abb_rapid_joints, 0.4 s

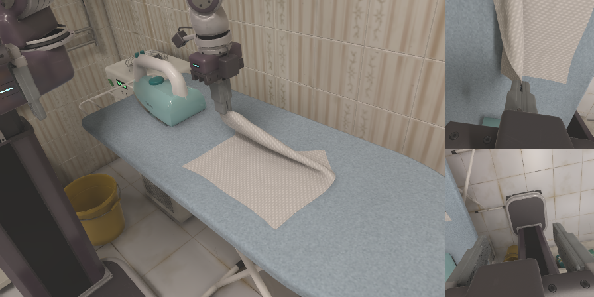R joints -37 23 -2 116 0 44 37, 346 26 1134, 0 0 -100, 0 -100 0, 94. L joints 37 29 27 105 -2 19 -37, 336 406 982, 0 1 -100, -2 -100 -1, 2. Torso joints 822. Camera 830 1 1336, -64 50 -59, 68 73 -11
T_ROB_R: MoveAbsJ [-36.6,22.8,-2.4,116.1,-0.1,43.6,36.7], vmax, fine, tool0;
T_ROB_R: g_MoveTo 94.0;
T_ROB_L: MoveAbsJ [37.5,28.5,26.6,105.0,-1.6,19.3,-37.0], vmax, fine, tool0;
T_ROB_L: g_MoveTo 1.8;
Set_torso [822.3];

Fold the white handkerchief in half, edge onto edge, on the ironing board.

T_ROB_R: MoveAbsJ [-36.6,22.7,-2.4,116.2,-0.1,43.5,36.7], vmax, fine, tool0;
T_ROB_L: MoveAbsJ [30.4,30.1,31.4,107.7,-1.0,10.6,-30.4], vmax, fine, tool0;
T_ROB_L: g_MoveTo 4.7;
